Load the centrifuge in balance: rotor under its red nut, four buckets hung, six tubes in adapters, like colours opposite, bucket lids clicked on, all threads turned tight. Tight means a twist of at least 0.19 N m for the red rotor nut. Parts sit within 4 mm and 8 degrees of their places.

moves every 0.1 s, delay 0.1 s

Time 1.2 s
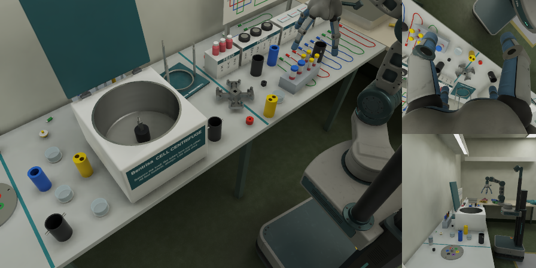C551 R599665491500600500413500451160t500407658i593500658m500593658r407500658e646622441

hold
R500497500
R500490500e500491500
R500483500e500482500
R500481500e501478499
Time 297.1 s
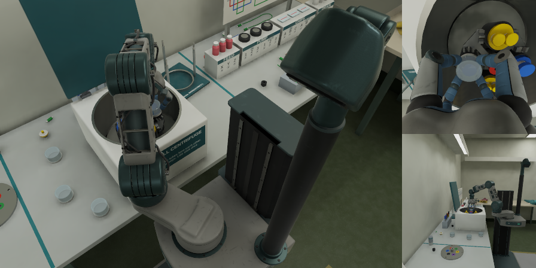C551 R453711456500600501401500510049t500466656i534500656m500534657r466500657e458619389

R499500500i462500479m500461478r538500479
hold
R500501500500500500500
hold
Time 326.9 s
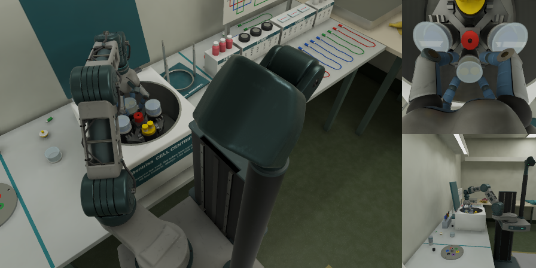C551 R431712458500600500401500511068t500457657i543500657m500544657r457500657e437628389

hold
hold
R500498500
R500486500
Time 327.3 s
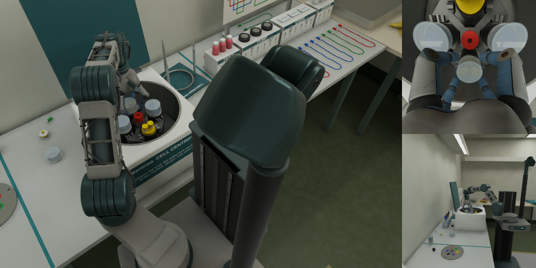C551 R431712458500600500401500511068t500457657i543500657m500544657r456500657e437628389

R501474499t500494500i506500500m500505500r494500500
R502471495
R503475488m500505500
R504483474
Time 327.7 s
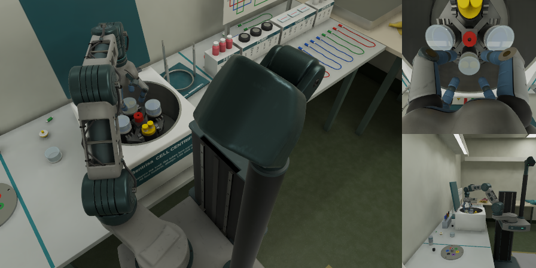C551 R432702457500600500401500511077t500452657i548500657m500548657r452500657e437626387

R503489460
R495493452
R483494453
R467496463
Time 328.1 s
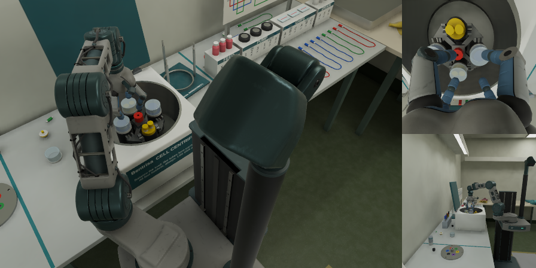C551 R431697440500600501401500511079t500451657i549500657m500549657r451500657e436619372

R454497476
R446499489
R443499498
R443501502
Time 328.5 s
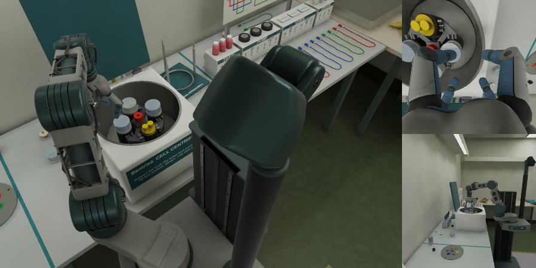C551 R408696432501600500401501511079t500451657i549500657m500549657r451500657e428618363

R444502503
R445506501
R447511498
R451518495
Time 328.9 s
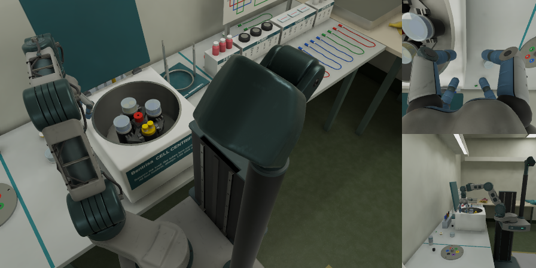C551 R387698432501600500401501511079t500451657i549500657m500549657r451500657e420622368

R456525496
R463533504
R468541511
R471547512
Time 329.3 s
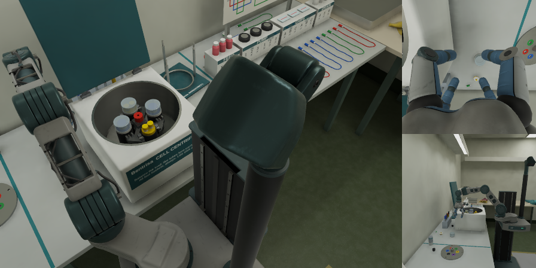C551 R368712433501600499401501511079t500451657i549500657m500549657r451500657e407632375

R473549508
R473549504
R473548503
R474547503
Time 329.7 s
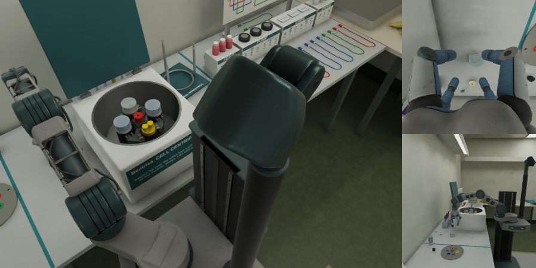C551 R358730435501600499401501511079t500451657i549500657m500549657r451500657e401642380

R478545502
R487537502
R495528502
R500514501
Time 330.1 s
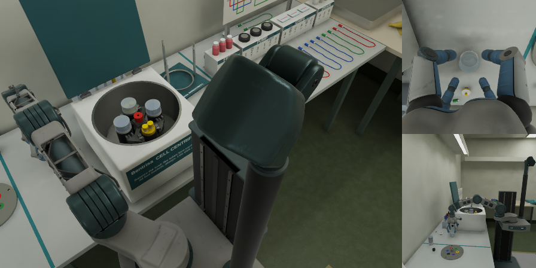C551 R350747435501600499401501511079t500451657i549500657m500549657r451500657e394655385

R500505500
hold
hold
hold
hold
